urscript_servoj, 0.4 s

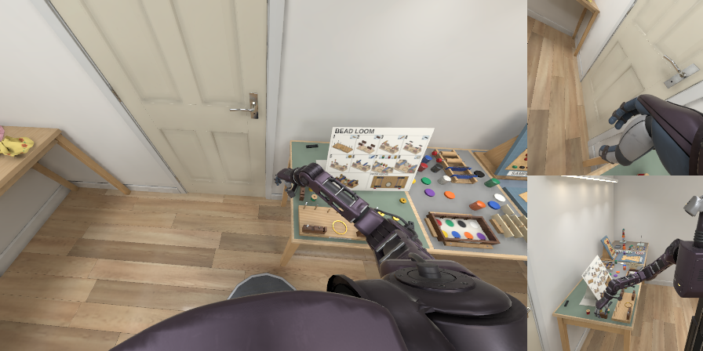R joints 22 36 -39 93 41 -53 0, 495 -147 115, 0 0 -100, 85 53 0, 33, tips 12 16 104, 20 62 105, 5 62 105, -8 34 56, -18 32 50. Torso joints 838. Base. Head -8 55. Camera 120 -13 749, 57 -8 -82, -14 -99 0
servoj([0.3858, 0.6302, -0.6727, 1.6220, 0.7172, -0.9168, -0.0019])
rq_move(151)
set_thumb([0.012, 0.016, 0.104])
set_index([0.020, 0.062, 0.105])
set_middle([0.005, 0.062, 0.105])
set_ring([-0.008, 0.034, 0.056])
set_little([-0.018, 0.032, 0.050])
set_torso([0.838])
set_base([0.000, 0.000, 0.0000])
set_head([-0.1405, 0.9595])

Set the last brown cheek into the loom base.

servoj([0.3884, 0.6265, -0.6742, 1.6193, 0.7147, -0.9188, -0.0012])
set_thumb([0.013, 0.016, 0.104])
set_middle([0.006, 0.062, 0.105])
set_little([-0.018, 0.033, 0.050])
set_base([-0.034, -0.088, 0.1386])
set_head([-0.1432, 0.9576])
